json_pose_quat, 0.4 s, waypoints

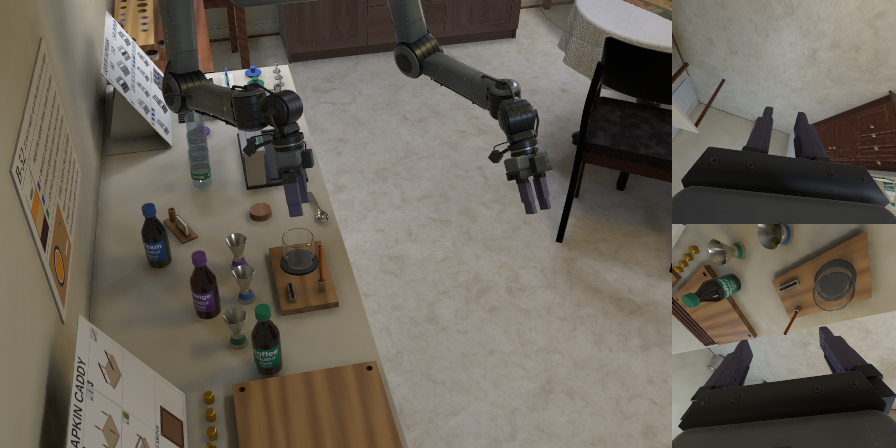R 485 -54 234, 39 6 -92, -89 25 -37, 94. L 514 488 156, 58 12 -81, -32 94 -9, 32. Base. Camera 1823 -207 1251, -77 13 -62, 19 98 -3
{"right": {"position": [0.485, -0.054, 0.234], "rotation": [0.177, -0.604, 0.771, -0.101], "gripper": 0.094}, "left": {"position": [0.514, 0.488, 0.156], "rotation": [0.310, -0.169, 0.935, 0.009], "gripper": 0.032}, "base": [0.000, 0.000, 0.000]}

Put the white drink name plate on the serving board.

{"right": {"position": [0.457, -0.080, 0.220], "rotation": [0.160, -0.441, 0.881, -0.061], "gripper": 0.054}}
